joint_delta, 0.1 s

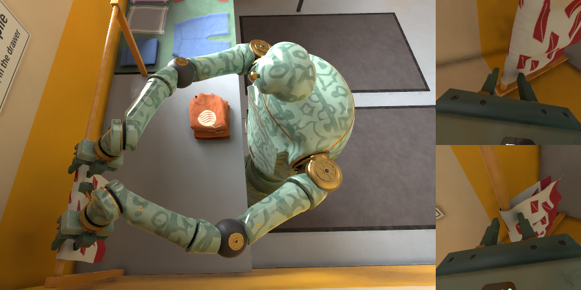R joints 115 -6 -84 47 82 -87 2, 724 12 1229, 79 0 -61, -60 18 -78, 40. L joints 105 20 -69 59 69 -90 -33, 775 199 1228, 80 18 -58, -60 18 -78, 40. Torso joints 312. Base. Camera 417 341 1896, -12 -40 -91, -95 30 -1

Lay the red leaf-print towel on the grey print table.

R501499501502501497502500 L500501500501500500500500 B500500500
